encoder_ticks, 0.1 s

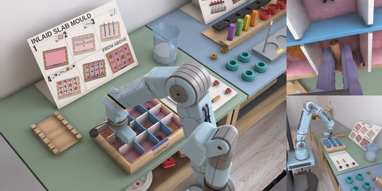R joints -5 14 9 124 -16 49 94, 431 87 832, 0 0 -100, -100 0 0, 9. Torso joints 339. Base. Camera -341 642 2014, 53 -46 -71, -65 -76 0
1990,2205,2154,3456,1864,2611,3112,9,339,0,0,2048

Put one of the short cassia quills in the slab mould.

1986,2227,2150,3473,1871,2566,3131,6,339,0,0,2048
